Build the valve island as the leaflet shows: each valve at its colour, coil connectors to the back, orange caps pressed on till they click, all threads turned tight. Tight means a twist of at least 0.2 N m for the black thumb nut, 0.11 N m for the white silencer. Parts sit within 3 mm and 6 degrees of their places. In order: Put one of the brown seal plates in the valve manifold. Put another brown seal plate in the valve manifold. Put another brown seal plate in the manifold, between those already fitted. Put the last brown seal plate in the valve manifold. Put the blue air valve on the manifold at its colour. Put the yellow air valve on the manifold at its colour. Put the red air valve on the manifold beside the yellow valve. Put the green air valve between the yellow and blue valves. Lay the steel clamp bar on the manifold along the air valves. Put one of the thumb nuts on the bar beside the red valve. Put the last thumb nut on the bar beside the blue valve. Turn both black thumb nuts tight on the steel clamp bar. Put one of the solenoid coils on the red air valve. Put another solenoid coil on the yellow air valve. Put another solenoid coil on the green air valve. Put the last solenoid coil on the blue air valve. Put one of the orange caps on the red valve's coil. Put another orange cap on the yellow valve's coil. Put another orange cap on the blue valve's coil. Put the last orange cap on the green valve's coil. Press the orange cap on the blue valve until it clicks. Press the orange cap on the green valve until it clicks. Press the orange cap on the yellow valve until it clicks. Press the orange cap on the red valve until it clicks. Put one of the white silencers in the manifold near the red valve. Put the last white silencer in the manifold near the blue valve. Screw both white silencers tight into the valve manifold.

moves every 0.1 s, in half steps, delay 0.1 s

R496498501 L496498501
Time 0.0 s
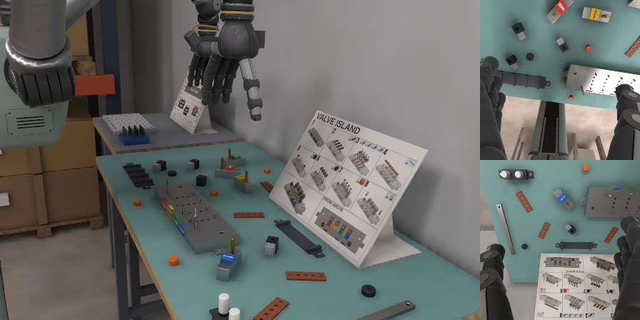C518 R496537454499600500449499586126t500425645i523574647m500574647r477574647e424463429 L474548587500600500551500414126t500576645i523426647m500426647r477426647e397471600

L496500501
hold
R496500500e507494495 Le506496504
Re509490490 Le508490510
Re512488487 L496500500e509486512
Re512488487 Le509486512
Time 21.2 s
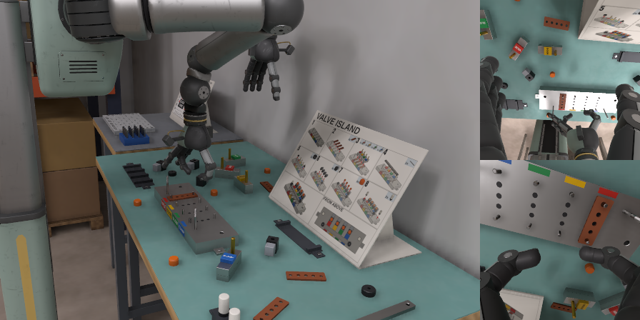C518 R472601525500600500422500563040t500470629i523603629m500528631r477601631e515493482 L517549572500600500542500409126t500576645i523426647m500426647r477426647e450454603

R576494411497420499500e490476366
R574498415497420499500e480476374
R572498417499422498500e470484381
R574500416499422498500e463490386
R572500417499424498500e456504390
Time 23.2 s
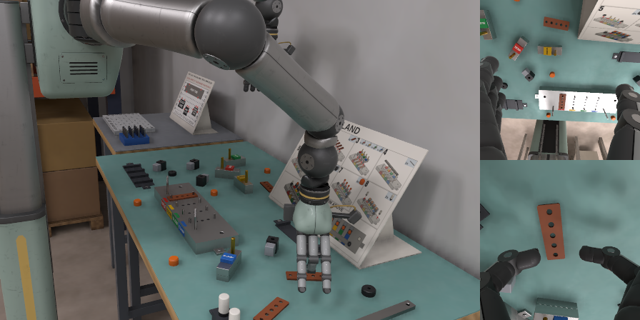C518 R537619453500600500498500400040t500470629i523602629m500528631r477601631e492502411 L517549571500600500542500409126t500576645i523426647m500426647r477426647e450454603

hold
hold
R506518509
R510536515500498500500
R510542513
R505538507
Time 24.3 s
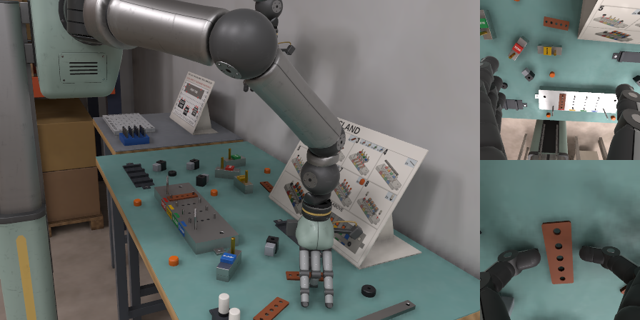C518 R539629456500600500499500400040t500470629i523602629m500528631r477601631e497506417 L517549571500600500542500409126t500576645i523426647m500426647r477426647e450454603

R498498501
Rt500504500m500496500r500502498
Rt500508500m500493500
Rt500510500m500490500
Rt500510500m500489500
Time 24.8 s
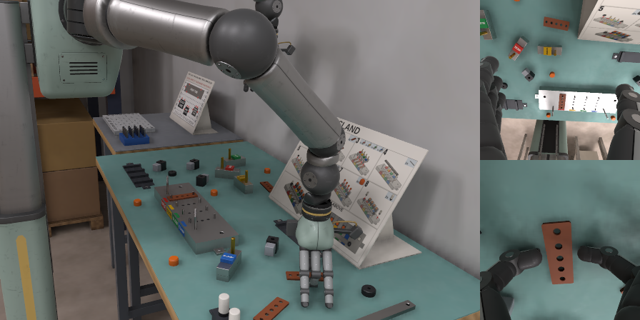C518 R539629456500600500499500400034t500473629i523602629m500525631r477600631e497506417 L517549571500600500542500409126t500576645i523426647m500426647r477426647e450454603

Rt500508500m500495500
Rt500496499m500499499
Rt500496498i500498502m500496497r500500499
Ri500496504r500499501
Rt500501499i500495504m500495499r500498502
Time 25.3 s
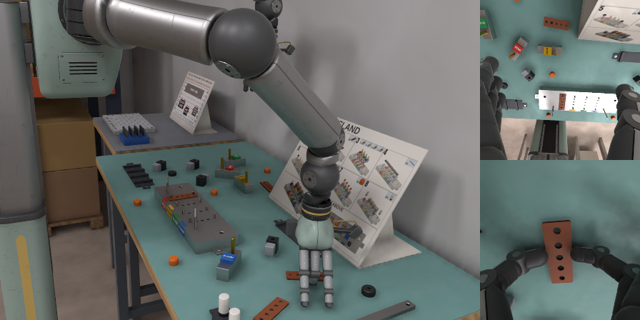C518 R539629456500600500499500400023t500477629i523602630m500518630r477600632e497506417 L517549571500600500542500409126t500576645i523426647m500426647r477426647e450454603

Ri500496503m500497500
R496490501i500496503m500497500r500498502
R496480501i500495504
R493466505t500503500i500494504m500496499r500498501
R489454511500498500500i500496503
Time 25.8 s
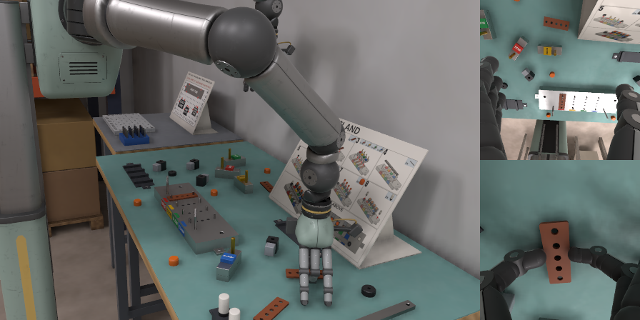C518 R539627455500600500499500400022t500476629i523596635m500516630r477597634e497505417 L517549571500600500542500409126t500576645i523426647m500426647r477426647e450454603

R470450527500494500500
R444452548500490500500
R424460567500486500500
R416470577498484501500
R413476578498482501500e524492527
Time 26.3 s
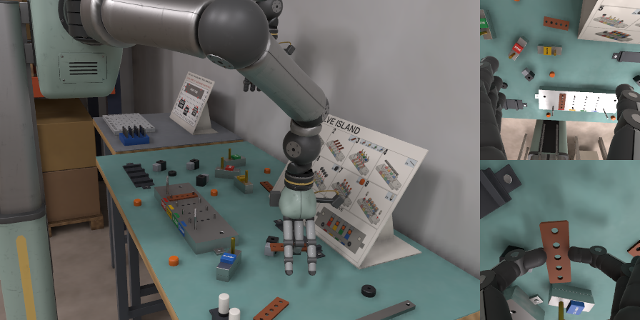C518 R528615465500600500506500400021t500477630i523592638m500516631r477591638e494502413 L517549571500600500542500409126t500576645i523426647m500426647r477426647e450454603

R410478581500482500500
R412478581500482500500
R410478581501482502500
R411478579501482502500
R411476579500484500500
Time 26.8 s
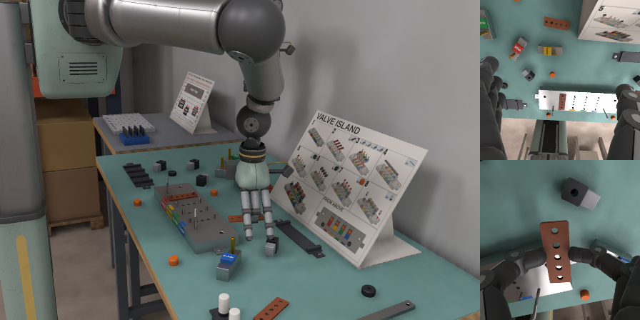C518 R504609487501600500523500403021t500477630i523592638m500516631r477591638e501501423 L517549571500600500542500409126t500576645i523426647m500426647r477426647e450454603

R412476581500484500500e548500599
R412478581499482503500e547498617
R416492577500484500500e538510623
R424516567500486500500e525528617
R443534546501488502500
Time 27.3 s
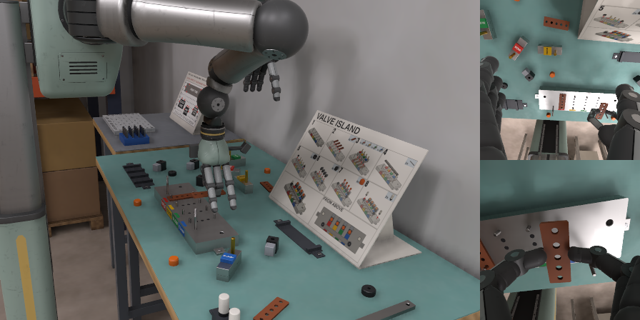C518 R480604508501600500538500408021t500477630i523592638m500516631r477591638e514502451 L517549572500600500542500409126t500576645i523426647m500426647r477426647e450454603

R472542522
R490534506
R497514499500500500500
hold
hold
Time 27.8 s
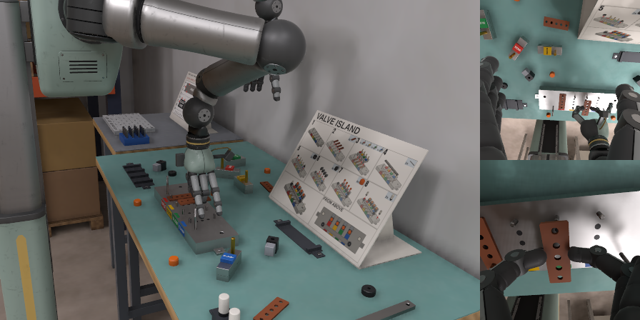C518 R473613515500600500543500410021t500477630i523592638m500516631r477591638e515510463 L517549571500600500542500409126t500576645i523426647m500426647r477426647e450454603

R496498501
Rm500495497
R498500501
R498510501
R500522500
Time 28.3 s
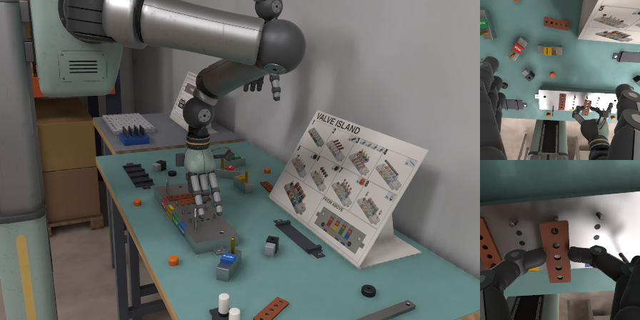C518 R473613515500600500543500410021t500477630i523592638m500516631r477591638e515510463 L517549572500600500542500409126t500576645i523426647m500426647r477426647e450454603

R498522501
R498516501
R498514501
R498514501
R498514501
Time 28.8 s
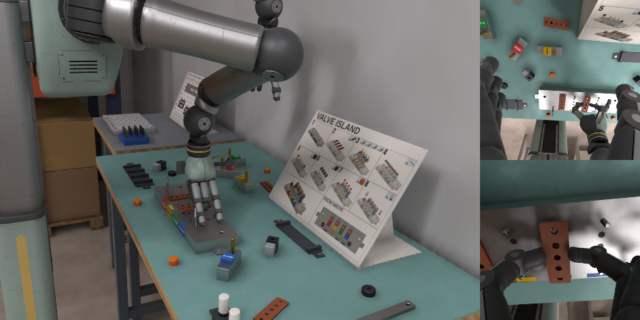C518 R473618515500600500543500410021t500477630i523592638m500516630r477591638e514513463 L517549571500600500542500409126t500576645i523426647m500426647r477426647e450454603

R496512501
R496508501
hold
hold
hold
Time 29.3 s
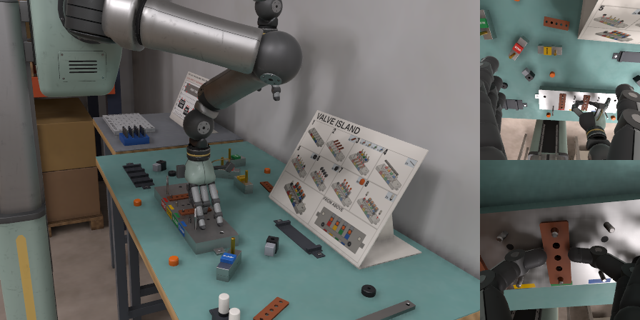C518 R473620515500600499543499410021t500477630i523593637m500516630r477592638e514515464 L517549572500600500542500409126t500576645i523426647m500426647r477426647e450454603

Rt500501499m500498499r500500501
Rt500500499i500499500m500499500r500501500
Rt500499500i500499500m500501500r500499500
R497502499i500500501r500498502
Rt500498501i500499501m500502500r500499501
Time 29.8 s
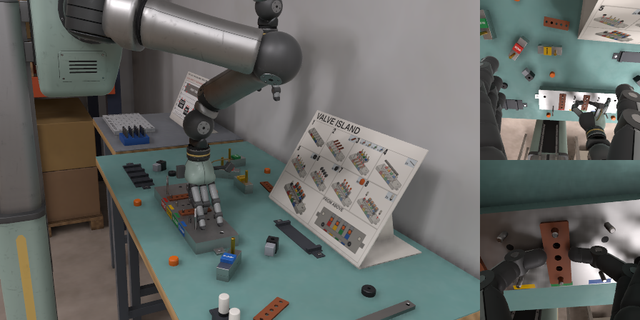C518 R473621515500600499543499410022t500477629i523593636m500516631r477593637e514515464 L517549572500600500542500409126t500576645i523426647m500426647r477426647e450454603

Rt500498500m500502500
Rt500495500i500499501m500506500
Rt500493500i500504497m500510500r500503497
Rt500495500i500505496r500502498
Rt500498499i500505496m500505500r500508493
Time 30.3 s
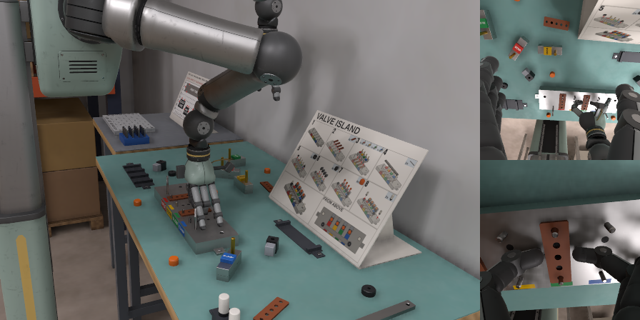C518 R473621515500600499543499410032t500473630i523595636m500522631r477594636e514515464 L517549572500600500542500409126t500576645i523426647m500426647r477426647e450454603

Ri500507494
Ri500505496r500508493
Rr500503497
Rr500501500
R496488501
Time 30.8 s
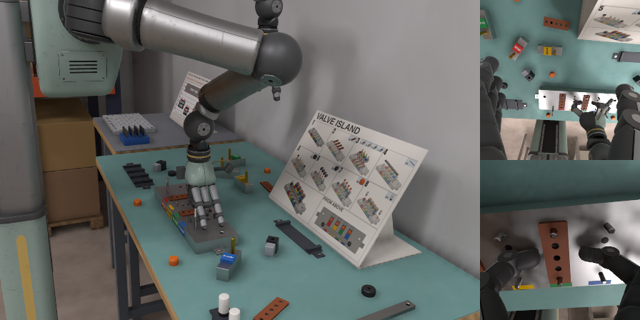C518 R473621514500600500543500410039t500470628i523603629m500527631r477604628e514515463 L517549571500600500542500409126t500576645i523426647m500426647r477426647e450454603

R498470501
R501444497500504500500
R507418491500510500500e505440485
R522412474500526500500e500430452
R541420451500550500500
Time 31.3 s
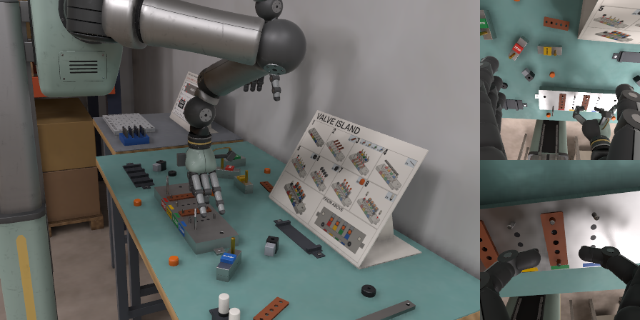C518 R474610514500600500540500408039t500470628i523603629m500527631r477602630e515507461 L517549571500600500542500409126t500576645i523426647m500426647r477426647e450454603

R557446432500570500500
R569478421500580500500
R573502413498586501500
R570516412498588501500
R566522411500588500500e438502404
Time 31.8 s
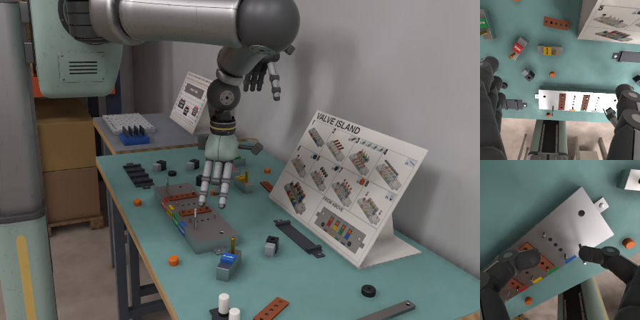C518 R491598495500600500476500403039t500470628i523603629m500527631r477602630e505498429 L517549571500600500542500409126t500576645i523426647m500426647r477426647e450454603

R560522407499588498500
R550522400499590498500
R538524396500588500500
R532522392499588498500
R524522389499588498500
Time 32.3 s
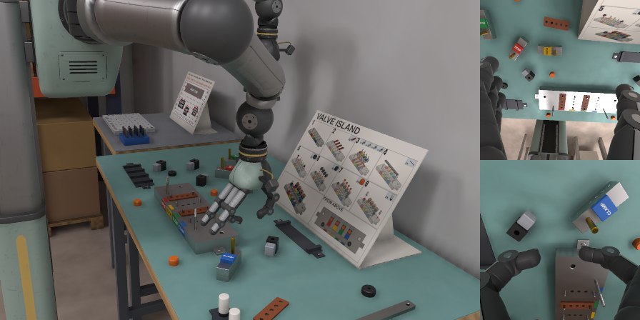C518 R507605469499600501411500455039t500470628i523603629m500527631r477602630e486500405 L517549572500600500542500409126t500576645i523426647m500426647r477426647e450454603

R518522389500586500500
R516520390500586500500
R514520395497582499500
R512524400497576499500
R508528423500558500500
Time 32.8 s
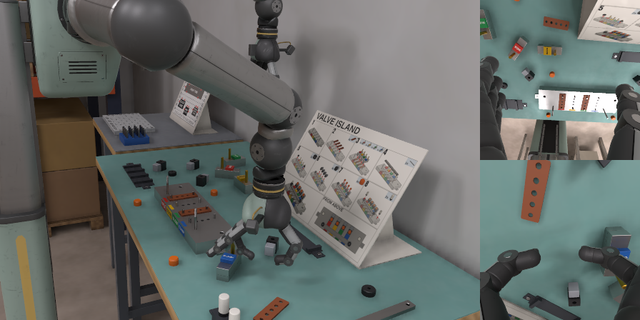C518 R513612438500600500407500536039t500470628i523603629m500527631r477602630e468501393 L517549571500600500542500409126t500576645i523426647m500426647r477426647e450454603

R502534456500532500500
R500526483499514498500
R499512496
hold
hold
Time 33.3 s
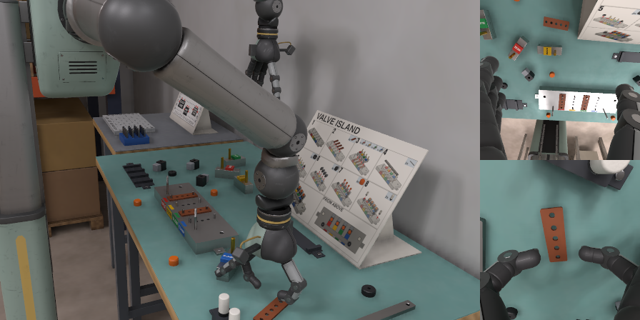C518 R515619426500600500422500562039t500470628i523603629m500527631r477602630e466501392 L517549571500600500542500409126t500576645i523426647m500426647r477426647e450454603

hold
hold
R507518506500498500500
R516536509
R513542506
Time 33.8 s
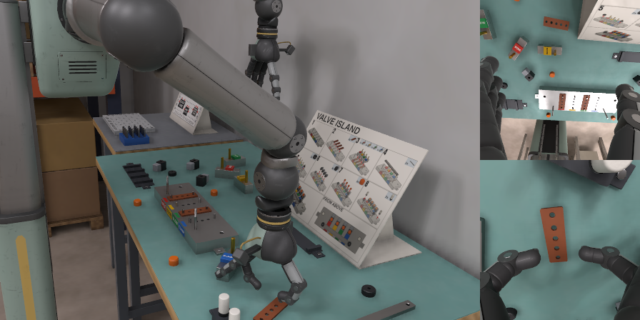C518 R516621427500600500421500562039t500470628i523603629m500527631r477602630e467501393 L517548571500600500542500409126t500576645i523426647m500426647r477426647e450454603

R506536504
R499520503
hold
hold
hold
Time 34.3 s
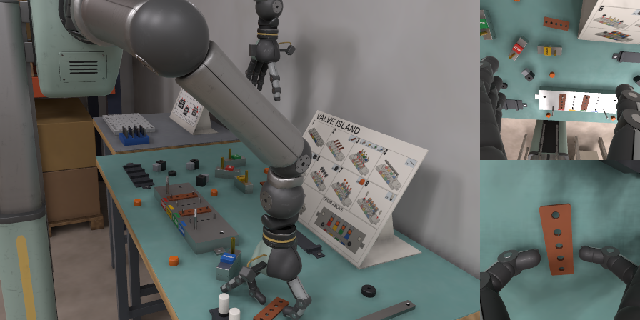C518 R518629428500600500421500561039t500470628i523603629m500527631r477602630e474503396 L517549571500600500542500409126t500576645i523426647m500426647r477426647e450454603

R498498501t500502501m500498500
Rt500506501m500495500
Rt500509500m500491500
Rt500511500m500489500
Rt500509500m500495500
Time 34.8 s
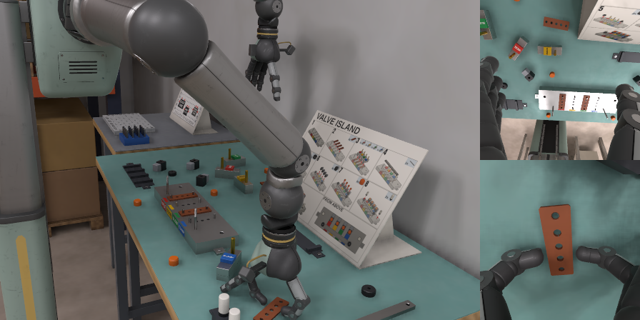C518 R518629428500600500421500561030t500475629i523603629m500523631r477602630e474503396 L517549571500600500542500409126t500576645i523426647m500426647r477426647e450454603

Rm500495500
Rt500496498i500499501m500496498r500500499
Rt500496498i500497503r500498502
Ri500495504r500497503
Rt500502499i500495504m500496499r500498502
